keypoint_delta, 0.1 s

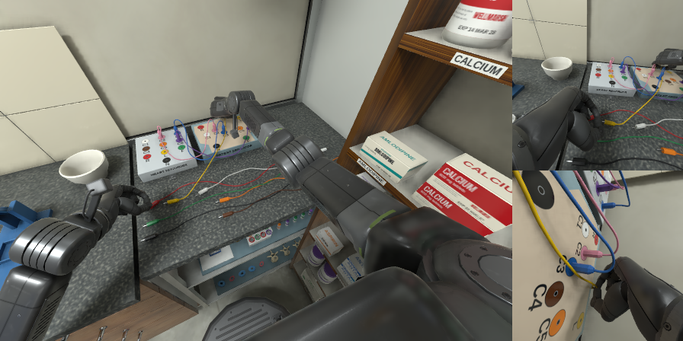R -129 468 722, 11 69 71, -99 0 15, 0, tips 18 39 106, 19 50 108, 7 44 63, -10 41 57, -21 41 52. L -281 440 286, 47 75 47, 70 1 -71, 0, tips 17 -40 106, 19 -51 107, 7 -44 68, -10 -41 61, -21 -40 55. Base. Camera 531, 0 75 66, 100 -1 0

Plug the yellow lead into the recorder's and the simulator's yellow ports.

R496474510505500499496500500t500505497i502494496m500500499r500500500l500500500 L500500500t500499499i500501499m500500500r500500500l501500501 B500500500
